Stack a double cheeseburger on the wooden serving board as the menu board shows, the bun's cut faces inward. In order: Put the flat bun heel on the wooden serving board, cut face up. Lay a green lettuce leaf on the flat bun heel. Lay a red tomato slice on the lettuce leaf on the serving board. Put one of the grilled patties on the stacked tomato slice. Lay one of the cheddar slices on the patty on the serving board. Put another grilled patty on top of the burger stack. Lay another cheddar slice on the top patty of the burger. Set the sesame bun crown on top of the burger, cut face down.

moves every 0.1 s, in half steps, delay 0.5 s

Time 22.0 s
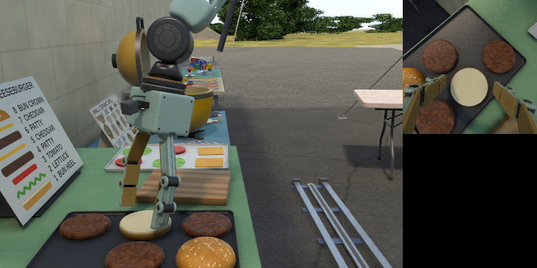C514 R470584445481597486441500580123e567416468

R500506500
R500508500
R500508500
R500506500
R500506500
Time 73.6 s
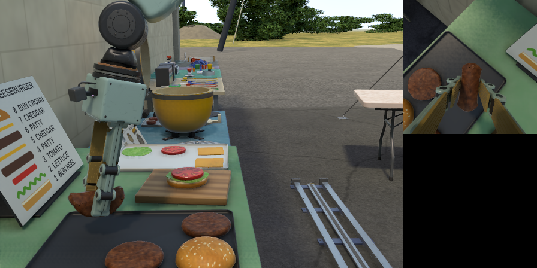C514 R451574445479597488449500586046e563423468

R561496584502514496500
R561496584502514496500
R559496581502512496500
R559496581502512496500
R558498578502510496500
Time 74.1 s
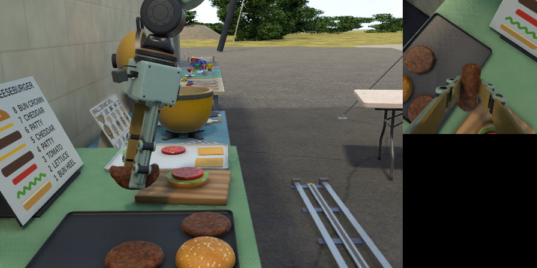C514 R465571465478597490457500590046e571411478

R553502572502508496500
R546510562
R536516550502502496500
R522522531
R510528513
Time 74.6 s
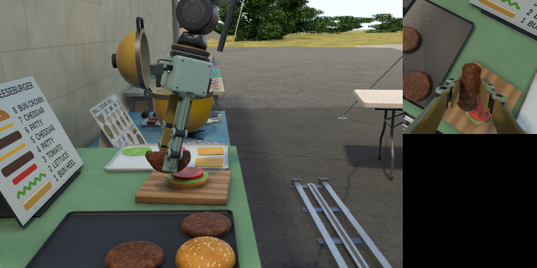C514 R483570490476597492469500595046e581399492

R503518503
hold
R500498500
hold
hold
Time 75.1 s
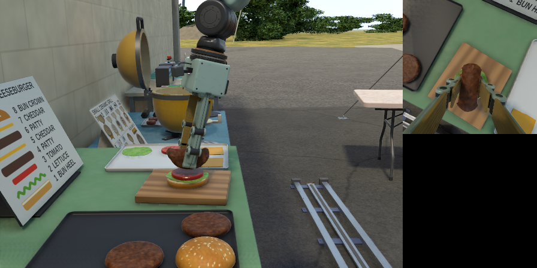C514 R492574501477597492471501596046e583398499

hold
R500502500499500502514
R500504500499500502530
R502504501498500504500
R502506501498500504540
